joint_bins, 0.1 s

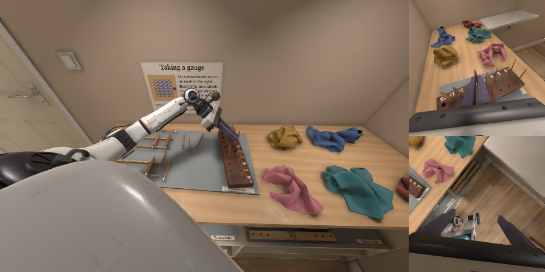R joints 6 114 34 134 -50 92 -109, 274 -280 331, 15 4 -99, -29 -95 -8, 128. L joints 33 50 -19 88 -87 74 -51, 560 261 139, 36 -67 -64, -88 -47 0, 7. Torso joints 387. Base. Head 42 41. Camera 132 57 544, 56 51 -66, 67 -74 0

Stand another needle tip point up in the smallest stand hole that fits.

128 128 128 128 128 128 128 255 127 127 127 127 127 127 127 0 128 128 128 128 128 128
